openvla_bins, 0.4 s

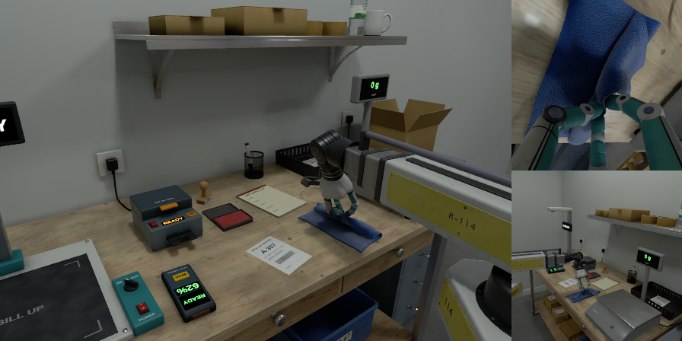R 259 127 1041, 29 77 57, 76 -54 35, 9, tips 0 -1 142, 15 11 147, -15 11 147. Camera 553, 0 -93 -37

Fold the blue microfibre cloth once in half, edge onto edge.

128 128 128 128 128 128 93 128 108 132 146 139 130 111 139 131
